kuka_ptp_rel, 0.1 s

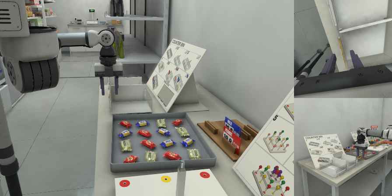R joints -106 94 83 130 82 93 82, 519 234 930, 1 0 -100, 96 -29 1, 44. Torso joints 620. Base. Camera 228 -662 1247, 44 83 -35, 89 -46 2

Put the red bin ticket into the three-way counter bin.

PTP_REL {A1 1.30, A2 0.79, A3 -1.12, A4 0.00, A5 -1.33, A6 0.34, A7 -1.49}
